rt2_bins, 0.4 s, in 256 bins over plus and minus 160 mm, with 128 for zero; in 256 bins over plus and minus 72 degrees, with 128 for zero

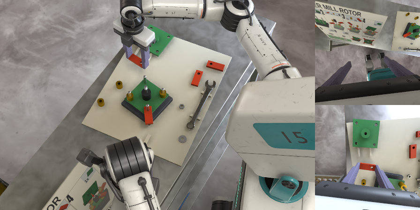R 520 -432 60, 0 0 -100, -91 41 0, 58. L 353 118 346, 0 0 -100, 0 -100 0, 128. Base. Camera 235 343 1221, 14 -47 -87, -97 -23 -3

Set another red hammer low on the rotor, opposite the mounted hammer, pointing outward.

0 108 157 167 128 127 78 149 128 128 128 128 128 128 0 128 128 128
